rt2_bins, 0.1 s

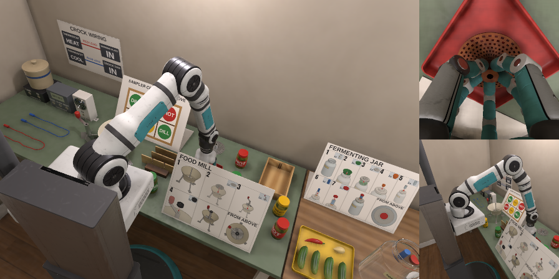R 515 -194 816, 0 0 -100, -35 -94 0, 19, tips 0 -15 147, 16 -5 146, 11 15 147, -10 15 147, -16 -5 147. Base. Camera -347 -399 1924, 69 16 -71, 32 -94 10

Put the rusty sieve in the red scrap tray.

0 128 129 127 128 128 128 248 128 124 130 132 126 130 132 133 130 126 134 130 122 126 130 128 128 128
